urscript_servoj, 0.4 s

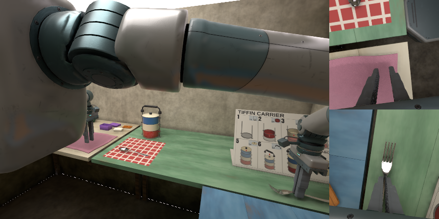R joints 59 82 -87 73 94 -63 80, 445 -743 23, 0 0 -100, 100 0 0, 6. L joints 73 52 -94 117 -108 80 -24, 506 264 63, 0 0 -100, -100 2 0, 25. Torso joints 744. Base. Camera -157 -401 437, 93 28 -22, 29 -96 2
servoj([1.0384, 1.4236, -1.5149, 1.2694, 1.6403, -1.0987, 1.3958]) # right
rq_move(243) # right
servoj([1.2701, 0.9035, -1.6355, 2.0415, -1.8796, 1.3914, -0.4221]) # left
rq_move(204) # left
set_torso([0.744])
set_base([0.000, 0.000, 0.0000])

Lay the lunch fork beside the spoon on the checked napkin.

servoj([1.0574, 1.4377, -1.4892, 1.5181, 1.5184, -1.1412, 1.3451]) # right
rq_move(255) # right
set_base([0.000, 0.000, 0.0002])
